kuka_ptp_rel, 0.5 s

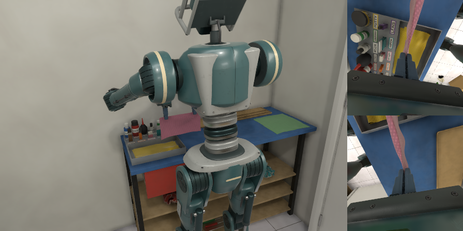R joints 74 28 -89 98 75 -86 -19, 437 -84 182, -1 -1 -100, 100 -1 -1, 2. L joints 61 28 -73 99 65 -96 -25, 438 89 184, 0 0 -100, -100 1 0, 2. Torso joints 505. Base. Camera -747 416 685, 88 -28 -37, -32 -94 -6

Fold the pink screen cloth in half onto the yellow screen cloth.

R: PTP_REL {A1 0.87, A2 -12.57, A3 -0.65, A4 -9.86, A5 0.47, A6 -0.34, A7 2.73}
R: GRIP(0.0)
L: PTP_REL {A1 -1.10, A2 10.52, A3 2.37, A4 2.51, A5 2.06, A6 1.97, A7 -7.64}
L: GRIP(0.0)
